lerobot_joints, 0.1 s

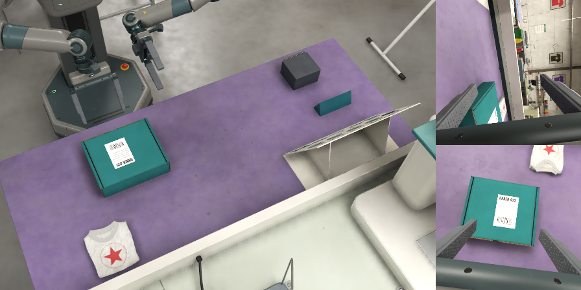R joints 113 23 -104 87 -91 75 64, 754 -102 221, 42 0 -91, 0 -100 0, 128. L joints 94 37 -108 136 3 -96 15, 670 142 197, 98 -1 -18, 18 0 98, 128. Torso joints 596. Base. Camera 1878 -271 1669, -48 27 -84, 45 89 2
{"right_j1.pos": 113.4, "right_j2.pos": 23.4, "right_j3.pos": -104.4, "right_j4.pos": 87.0, "right_j5.pos": -91.0, "right_j6.pos": 74.6, "right_j7.pos": 63.7, "right_grip.pos": 100, "left_j1.pos": 93.9, "left_j2.pos": 36.9, "left_j3.pos": -107.9, "left_j4.pos": 135.5, "left_j5.pos": 2.5, "left_j6.pos": -95.9, "left_j7.pos": 14.7, "left_grip.pos": 100, "t1.pos": 596.2, "forward.pos": 0.0, "left.pos": 0.0, "turn_left.pos": 0.0}

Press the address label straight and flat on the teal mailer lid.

{"right_j1.pos": 113.3, "right_j2.pos": 23.5, "right_j3.pos": -104.5, "right_j4.pos": 86.9, "right_j5.pos": -91.0, "right_j6.pos": 74.4, "right_j7.pos": 63.6, "right_grip.pos": 100, "left_j1.pos": 93.9, "left_j2.pos": 36.9, "left_j3.pos": -107.9, "left_j4.pos": 135.5, "left_j5.pos": 2.5, "left_j6.pos": -95.9, "left_j7.pos": 14.7, "left_grip.pos": 100, "t1.pos": 596.2, "forward.pos": 0.1, "left.pos": 0.0, "turn_left.pos": 0.0}
